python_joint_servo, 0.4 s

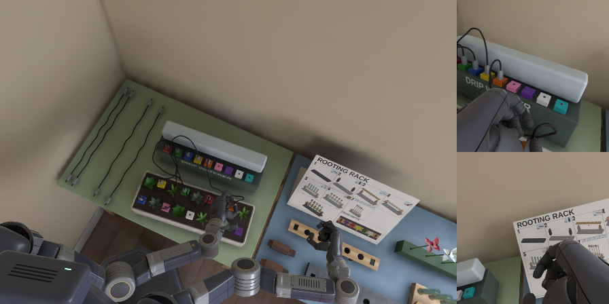R joints 46 67 39 45 26 -104 -19, 517 -558 300, 27 73 -63, 94 -35 0, 12, tips 18 28 107, 17 66 108, 7 44 74, -10 40 66, -21 39 60. L joints -81 60 60 39 -106 -53 132, 522 -277 157, 56 -47 -68, -69 -73 -6, 8, tips 18 -31 106, 18 -63 108, 7 -43 73, -10 -39 63, -22 -40 57. Torso joints 626. Base. Camera 200 -272 1477, 36 7 -93, 40 -91 8
right.servo_j([0.806, 1.176, 0.673, 0.780, 0.446, -1.816, -0.324])
right.gripper.move(0.012)
right.move_thumb(0.018, 0.028, 0.107)
right.move_index(0.017, 0.066, 0.108)
right.move_middle(0.007, 0.044, 0.074)
right.move_ring(-0.010, 0.040, 0.066)
right.move_little(-0.021, 0.039, 0.060)
left.servo_j([-1.406, 1.042, 1.055, 0.684, -1.852, -0.928, 2.310])
left.gripper.move(0.008)
left.move_thumb(0.018, -0.031, 0.106)
left.move_index(0.018, -0.063, 0.108)
left.move_middle(0.007, -0.043, 0.073)
left.move_ring(-0.010, -0.039, 0.063)
left.move_little(-0.022, -0.040, 0.057)
torso.move(0.626)
base.move(0.000, 0.000, 0.000)

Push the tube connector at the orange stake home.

right.move_index(0.018, 0.066, 0.108)
right.move_middle(0.007, 0.044, 0.075)
right.move_ring(-0.010, 0.040, 0.065)
left.servo_j([-1.402, 1.044, 1.053, 0.677, -1.854, -0.928, 2.312])
left.gripper.move(0.001)
left.move_thumb(0.017, -0.035, 0.106)
left.move_index(0.018, -0.055, 0.108)
left.move_middle(0.007, -0.043, 0.074)
left.move_ring(-0.010, -0.040, 0.065)
left.move_little(-0.021, -0.039, 0.060)
